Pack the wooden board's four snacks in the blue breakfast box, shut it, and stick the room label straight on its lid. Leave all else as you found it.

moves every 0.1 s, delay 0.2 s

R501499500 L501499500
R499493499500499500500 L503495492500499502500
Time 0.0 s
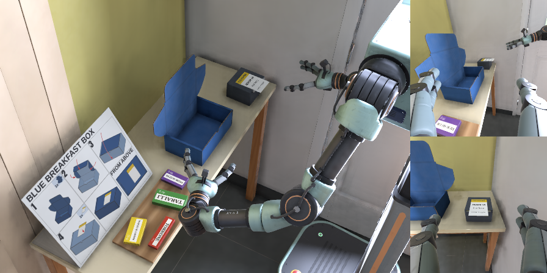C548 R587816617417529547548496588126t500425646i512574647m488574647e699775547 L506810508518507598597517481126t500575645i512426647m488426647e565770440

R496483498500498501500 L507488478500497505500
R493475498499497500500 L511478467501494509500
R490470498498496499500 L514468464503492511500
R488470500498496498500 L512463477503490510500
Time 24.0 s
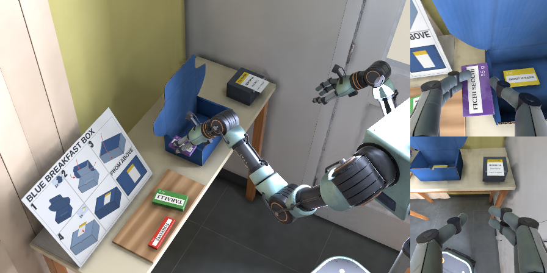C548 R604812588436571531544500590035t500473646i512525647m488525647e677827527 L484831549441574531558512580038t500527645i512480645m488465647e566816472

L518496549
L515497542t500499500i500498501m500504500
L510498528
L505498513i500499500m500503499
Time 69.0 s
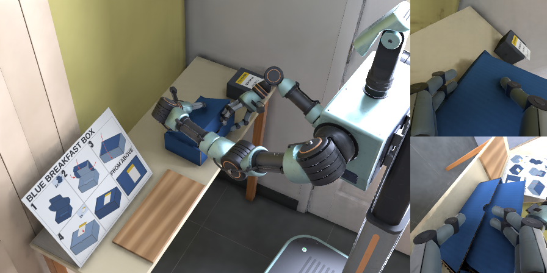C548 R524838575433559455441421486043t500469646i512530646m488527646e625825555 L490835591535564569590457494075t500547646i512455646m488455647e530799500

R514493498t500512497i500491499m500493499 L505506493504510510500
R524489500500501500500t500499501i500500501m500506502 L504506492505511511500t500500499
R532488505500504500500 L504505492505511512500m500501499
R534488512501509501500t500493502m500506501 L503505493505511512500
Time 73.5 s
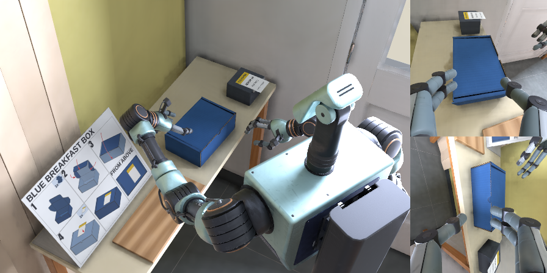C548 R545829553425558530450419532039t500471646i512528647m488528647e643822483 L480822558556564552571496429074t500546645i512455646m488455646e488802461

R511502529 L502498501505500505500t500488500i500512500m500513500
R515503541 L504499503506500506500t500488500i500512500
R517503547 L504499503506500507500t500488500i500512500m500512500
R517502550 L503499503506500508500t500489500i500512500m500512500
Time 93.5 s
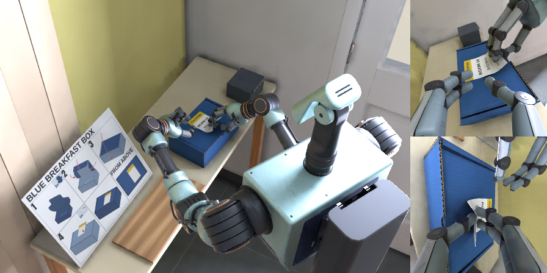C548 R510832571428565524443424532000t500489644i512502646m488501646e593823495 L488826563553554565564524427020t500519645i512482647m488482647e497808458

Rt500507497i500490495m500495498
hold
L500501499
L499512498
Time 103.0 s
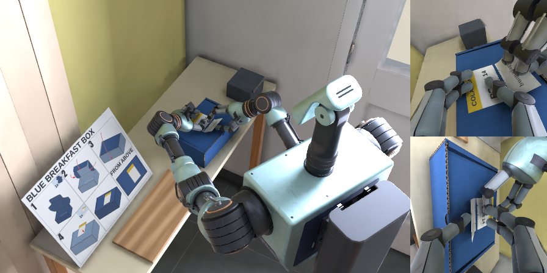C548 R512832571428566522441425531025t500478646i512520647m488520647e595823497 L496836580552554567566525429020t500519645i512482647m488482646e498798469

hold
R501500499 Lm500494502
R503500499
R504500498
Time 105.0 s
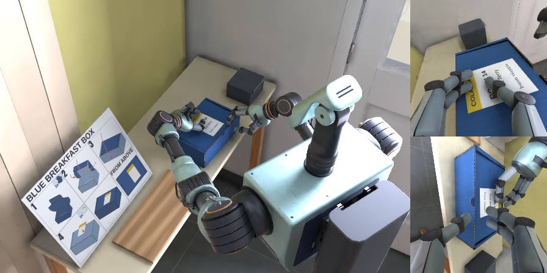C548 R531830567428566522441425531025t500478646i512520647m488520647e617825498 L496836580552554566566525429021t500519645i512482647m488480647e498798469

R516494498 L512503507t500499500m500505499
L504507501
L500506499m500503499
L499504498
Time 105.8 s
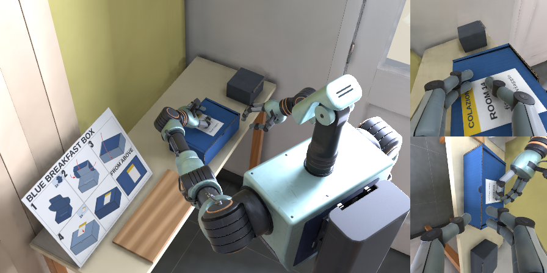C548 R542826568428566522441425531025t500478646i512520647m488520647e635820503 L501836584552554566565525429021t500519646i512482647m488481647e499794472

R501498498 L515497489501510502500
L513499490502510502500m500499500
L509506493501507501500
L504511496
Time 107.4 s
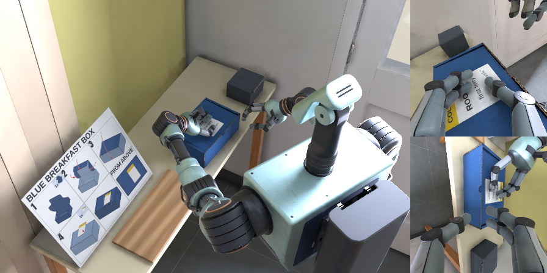C548 R542826568428566522441425531025t500478646i512520647m488520647e635820503 L506836574562554557550528418020t500519645i512482647m488482646e501800468

L493493488
L491497483
L493504486
L497507494
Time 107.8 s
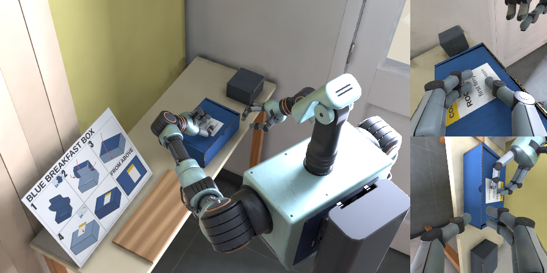C548 R542827568428566522441426531025t500478646i512520647m488520647e635820503 L505835572561555557550528418020t500519646i512482647m488482646e502802466

L500506498
L499502499
L498490497
L494476492
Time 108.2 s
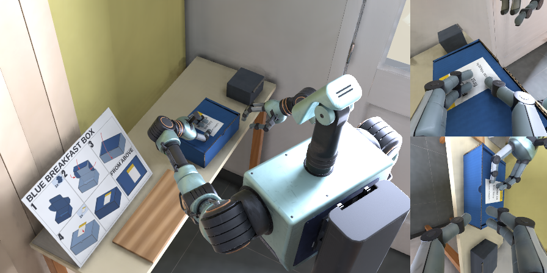C548 R542826568428566522441425531025t500478646i512520647m488520647e635820503 L503836569562554557550528418019t500518645i512482647m488482646e501804463

L486467478
L478469465
L474472458
L473474458
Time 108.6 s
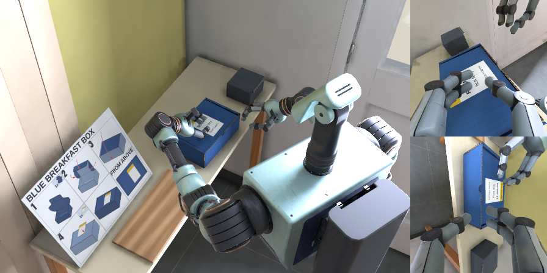C548 R542827568428566522441426531025t500478646i512520647m488520647e635820503 L500829565561555557551528419020t500519646i512482647m488482646e501806461

L475478462
L480482469
L489488482
hold
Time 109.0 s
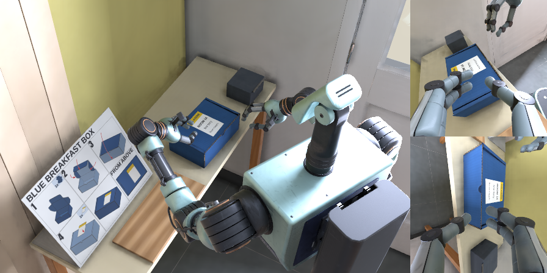C548 R542826568428566522441425531025t500478646i512520647m488520647e635820503 L489818548561555557551529419020t500519646i512482647m488482646e494812452

L500499499
hold
L500499499
hold
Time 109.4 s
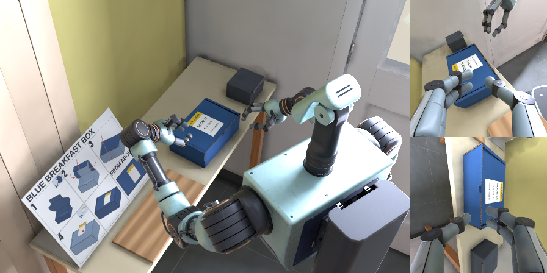C548 R542826568428566522441425531025t500478646i512520647m488520647e635820503 L486815544561555557551528418020t500519646i512482647m488482646e491813449

R500498498
R500498497
hold
hold
hold
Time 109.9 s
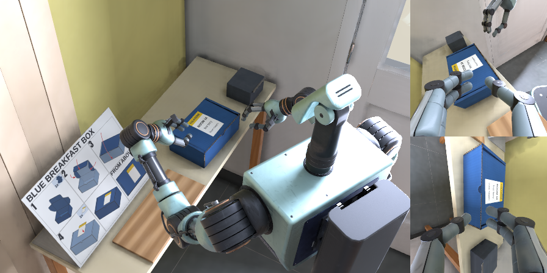C548 R542826568428566522441425531025t500478646i512520647m488520647e635820503 L486815544561555557550528418020t500519646i512482647m488482646e491813449

hold
hold
hold
hold
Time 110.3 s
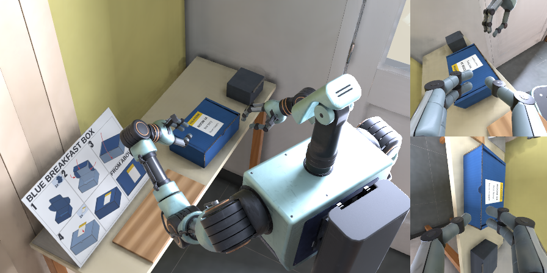C548 R542826568428566522441426531025t500478646i512520647m488520647e635820503 L486815544561555557550528418020t500519646i512482647m488482646e491813449

hold
hold
hold
hold
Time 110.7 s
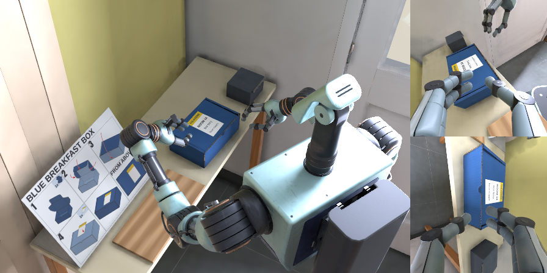C548 R542826568428566522441425531025t500478646i512520647m488520647e635820503 L486815544561555557550528418020t500519646i512482647m488482646e491813449

done
